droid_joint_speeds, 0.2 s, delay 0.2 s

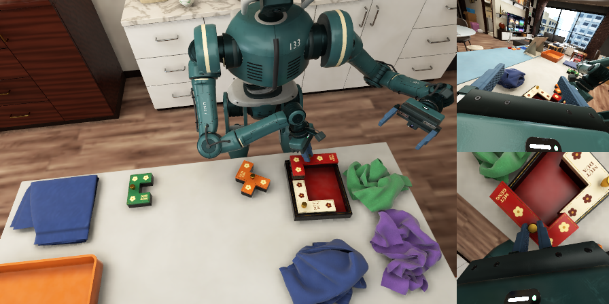R joints 49 5 -82 114 -144 92 43, 302 115 862, 23 31 -92, 81 -59 1, 18. L joints -13 44 36 113 -57 69 -58, 398 332 1079, 56 -83 -7, -83 -56 -2, 110. Torso joints 400. Base. Camera 905 -179 1785, -58 0 -81, 9 99 -6

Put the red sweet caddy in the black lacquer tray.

[-0.02, 0.03, -0.03, -0.05, -0.01, -0.09, -0.06, 0.92, 0.00, 0.00, 0.00, 0.00, 0.00, 0.00, 0.00, 0.00, 0.000, 0.000, 0.000, 0.00]
